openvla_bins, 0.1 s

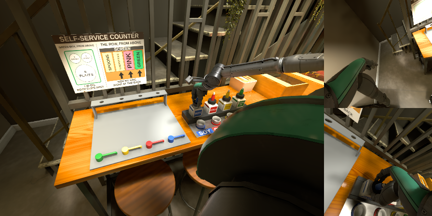R 181 -31 726, 1 81 59, -13 -59 80, 35, tips 15 21 124, 24 70 125, 6 71 125, -9 41 57, -22 41 51. L -492 60 -112, -1 81 59, 71 42 -57, 96, tips 15 12 123, 21 -106 124, 4 -106 125, -13 -107 122, -28 -104 102. Base. Head -45 36. Camera 523, 1 -81 -59

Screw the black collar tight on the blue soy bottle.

128 128 128 128 158 150 52 128 128 128 128 128 128 128 128 128 128 128 128 128 128 128 128 128 128 128 128 128 255 128 128 128 128 128 128 128 128 128 128 128 128 128 128 128 128 128 128 128 128
